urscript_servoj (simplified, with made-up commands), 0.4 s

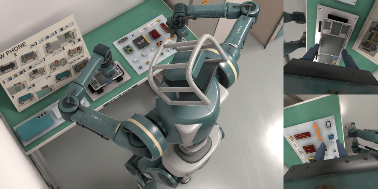R joints 87 78 -95 122 -94 85 -38, 360 -339 77, -1 0 -100, -99 15 1, 36. L joints 83 20 -92 91 -97 85 -29, 461 41 51, 0 -1 -100, 99 -16 0, 76. Torso joints 415. Base. Camera -268 618 1725, 29 -34 -90, -71 -70 4
right: servoj([1.5260, 1.3670, -1.6587, 2.1208, -1.6429, 1.4759, -0.6578])
right: rq_move(171)
left: servoj([1.4450, 0.3574, -1.6121, 1.5864, -1.6859, 1.4823, -0.4993])
left: rq_move(80)
set_torso([0.415])
set_base([0.000, 0.000, 0.0000])

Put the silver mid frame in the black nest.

left: servoj([1.4382, 0.3509, -1.6154, 1.5796, -1.6922, 1.4748, -0.4990])
left: rq_move(91)
set_base([0.000, 0.000, -0.0001])
